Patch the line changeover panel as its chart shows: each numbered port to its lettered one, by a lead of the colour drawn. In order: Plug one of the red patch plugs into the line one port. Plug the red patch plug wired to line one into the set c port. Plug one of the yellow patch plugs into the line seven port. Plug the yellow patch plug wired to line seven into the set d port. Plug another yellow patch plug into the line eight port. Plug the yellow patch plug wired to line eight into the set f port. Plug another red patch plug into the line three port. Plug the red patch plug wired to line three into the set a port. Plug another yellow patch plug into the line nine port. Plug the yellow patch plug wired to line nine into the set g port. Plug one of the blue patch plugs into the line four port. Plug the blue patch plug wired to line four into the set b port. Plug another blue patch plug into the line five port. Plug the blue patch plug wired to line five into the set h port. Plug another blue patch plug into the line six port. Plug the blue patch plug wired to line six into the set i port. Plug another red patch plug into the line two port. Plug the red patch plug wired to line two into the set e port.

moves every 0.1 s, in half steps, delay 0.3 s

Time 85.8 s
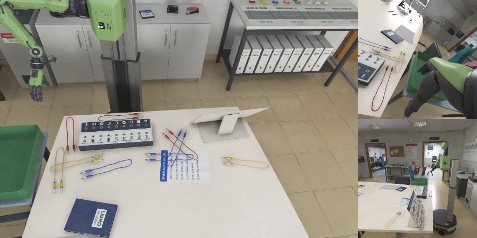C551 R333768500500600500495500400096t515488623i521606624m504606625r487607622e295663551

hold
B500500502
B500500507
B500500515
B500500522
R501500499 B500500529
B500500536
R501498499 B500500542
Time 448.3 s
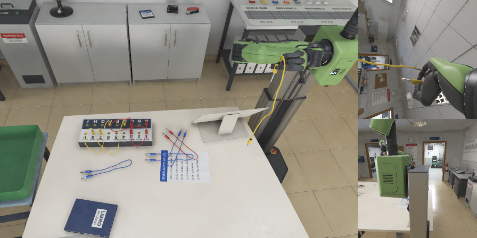C551 R588624407402510484506435424001t517537605i519560608m506546562r490544556e584663480

R500498503 B440497553
B437497556
R500500500499498499500 B434496558
B432496560
R499500501500500500500 B430496561
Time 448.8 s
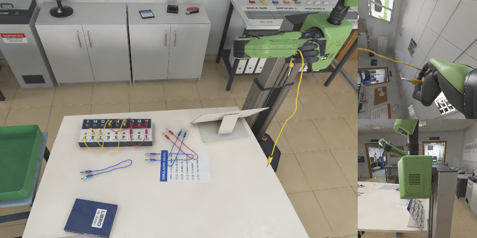C551 R604623417407509466520435427001t517537605i519560608m506546562r490544556e587662487

B429496562
B428495564
B427495564
B427495563
B428496562
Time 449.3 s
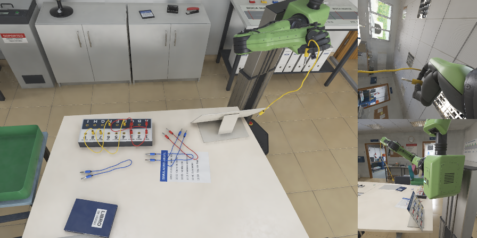C551 R621623433417510444537435434001t517537605i519560608m506546562r490544556e588663496

B428496561
B430496561
B432496561
B434496558
B437496555
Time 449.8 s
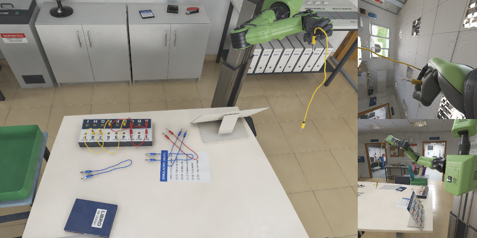C551 R634623453433510426552435445001t517537605i519560608m506546562r490544556e586663507

B440496552
B444497548
B448497544
B452497542
B456497537
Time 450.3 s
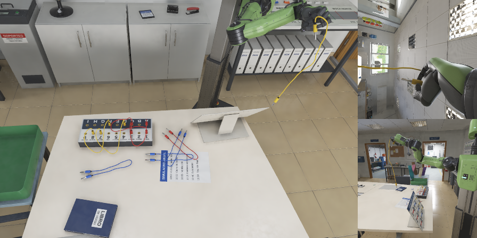C551 R642623473451510413563435458001t517537605i519560608m506546562r490544556e583663515

B461498531
R501500499 B467498526
B473498522
B478499516
R504500499 B483499510
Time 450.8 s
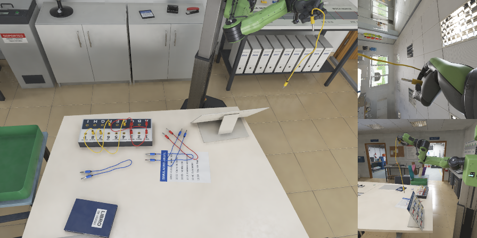C551 R644623487465510407568435468001t517537605i519560608m506546562r490544556e580663520

B489499507
B495499503
B497499502
B494499507
B488499512
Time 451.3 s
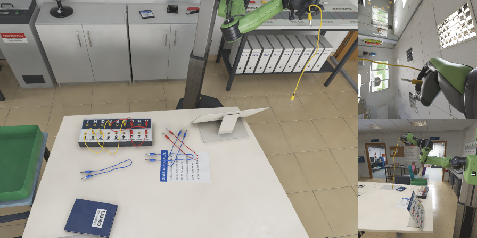C551 R643623493470510405570435471001t517537605i519560608m506546562r490544556e578663523

B482499515
B477499516
B471499518
B466499521
B461499525
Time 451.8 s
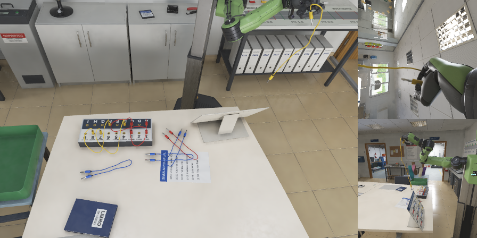C551 R646623497475510404571435475001t517537605i519560608m506546562r490544556e578663524

R499500501 B456499530
B451499534
B447498538
B444498543
B441498545
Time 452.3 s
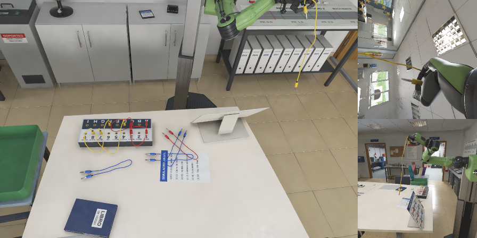C551 R643624509487510401574435483001t517537605i519560608m506546562r490544556e573663527

B437498548
B434498552
B432497555
B430497557
R500500500 B429497558
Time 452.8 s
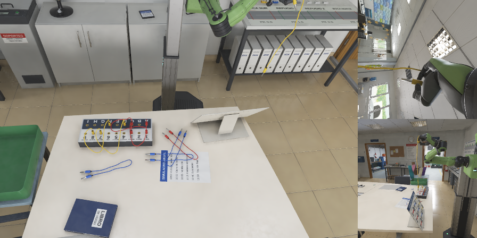C551 R636624527505510401576435497001t517537605i519560608m506546562r490544556e564663531

B428497559
B428496561
B428496561
B428496560
B429496559
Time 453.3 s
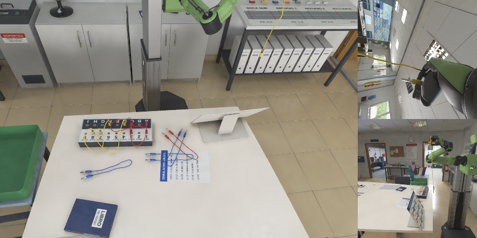C551 R624623546527510404574435514001t517537605i519560608m506546562r490544556e553663535

B430496558
B432497556
B434497554
B437497554
B440497551
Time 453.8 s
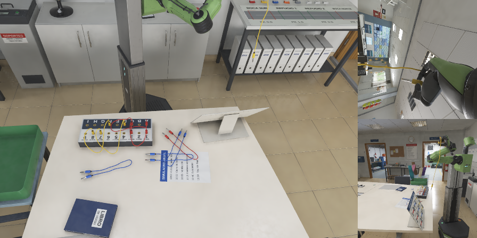C551 R608623563548510413569435531001t517537605i519560608m506546562r490544556e542663536

B443497547
B447497543
B451498540
B456498535
B461498532
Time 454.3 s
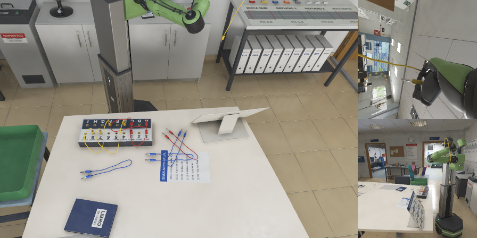C551 R592623574564510424562435544001t517537605i519560608m506546562r490544556e532663534

B466499527
B471499522
B476499518
R501500501 B481499513
R501500501 B487499508
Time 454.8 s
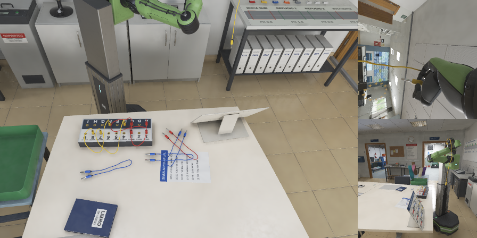C551 R580623580574510433555435551001t517537605i519560608m506546562r490544556e526663533

B494499505
B499500501
B500500496
B500500490
B500500482
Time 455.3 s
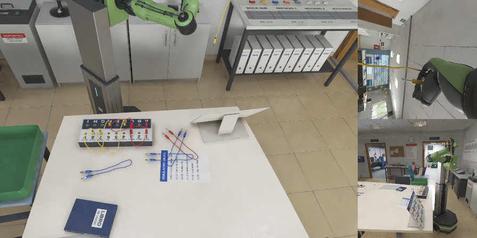C551 R576623579576510436554435553001t517537605i519560608m506546562r490544556e523663531

B500500474
R497498494 B500500467
B500500461
R500500500500500500500 B500500455
B500500449
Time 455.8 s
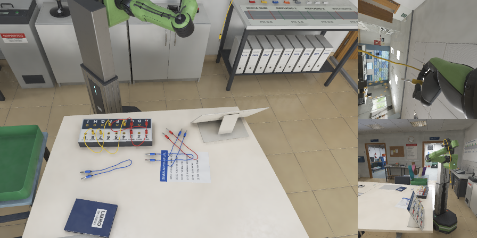C551 R575623569571510431557435550001t517537605i519560608m506546562r490544556e519663525

B500500443
B500500438
B500500434
B500499430
B499499427
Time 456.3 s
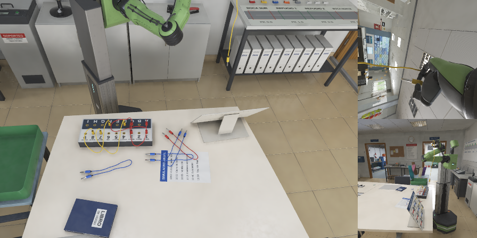C551 R567623538557510418566435538001t517537605i519560608m506546562r490544556e505663506

B499499424
B500499420
B500499418
R499500499500502500500 B499499417
B499499417
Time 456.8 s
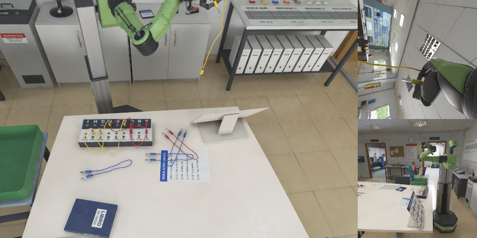C551 R545623497532510406574435518001t517537605i519560608m506546562r490544556e478663484

R497498503500500500500t502510495i501490494 B499499416
Ri501490495 B499499417
Rt501508496i501491495 B500499417
B500499419
R501500501 B499499422
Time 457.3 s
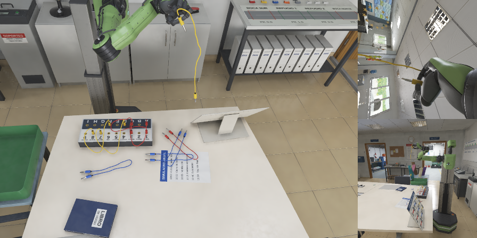C551 R508623459500510400576435494001t517537605i518560607m506546562r490544556e440663469

B499499425
B499499428
B499499432
B499499436
B499499440
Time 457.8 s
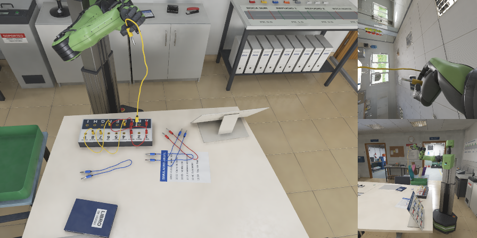C551 R464623436471510405570435472001t517537605i518560607m506546562r490544556e401663465

B499499446
B499499452
B499499458
R503500500 B499499464
B499499470
